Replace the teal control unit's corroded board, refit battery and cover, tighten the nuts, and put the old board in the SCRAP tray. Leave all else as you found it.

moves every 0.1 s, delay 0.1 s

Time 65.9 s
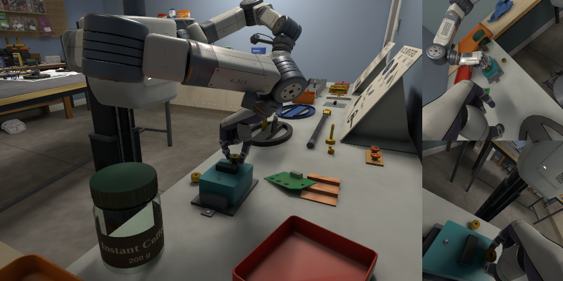C521 R515567402500600501417500556011t515529624i516565625m507545563r490543556l478542551e464503364 L547543465500600500548500588020t515478624i515429626m506456574r490460566l478461560e546473562

R500500500500440500500e522479520
R500500500500442500500e517474518
R500499499500447500500e511471515
R500500499500457500500e504492505
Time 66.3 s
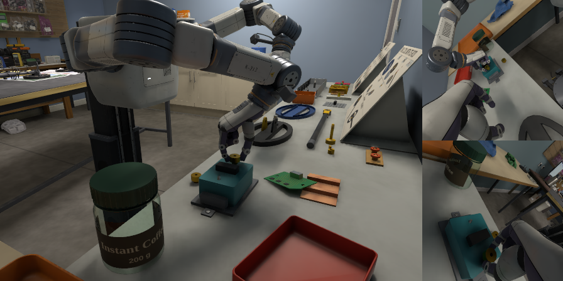C521 R515567402500600500402500480011t515529624i516565625m507545563r490543556l478542551e473497371 L547542465500600500548500588020t515478624i515429626m506456574r490460566l478461560e546473562

R500500499500473500500e500506499
R500500499500489500500
R500500499500498500500
hold
